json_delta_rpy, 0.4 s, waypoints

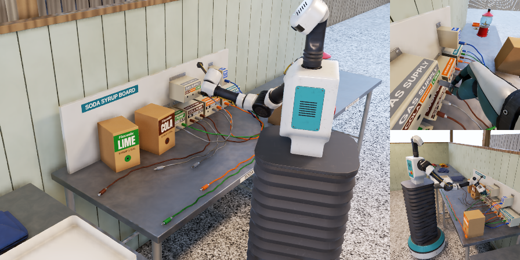R 516 -646 203, 53 -23 -82, -41 -91 0, 0, tips 15 38 125, 16 56 126, 7 44 67, -10 40 59, -21 40 54. Base. Camera -4 1452 1053, 24 -86 -44, -96 -27 1

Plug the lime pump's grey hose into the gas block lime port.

{"arm": {"position": {"x": 4.5, "y": -1.1, "z": 4.2}, "thumb": {"thumb_x": 2.1, "thumb_y": 15.4, "thumb_z": -5.3}, "index": {"index_x": 3.1, "index_y": -15.8, "index_z": -6.4}, "middle": {"middle_x": 0.0, "middle_y": 0.0, "middle_z": -2.5}, "ring": {"ring_x": -0.5, "ring_y": 1.4, "ring_z": -2.7}, "little": {"little_x": 0.2, "little_y": 0.1, "little_z": -1.6}}, "base": {"forward": 0.0, "left": 0.1, "turn_left": 0.0}}
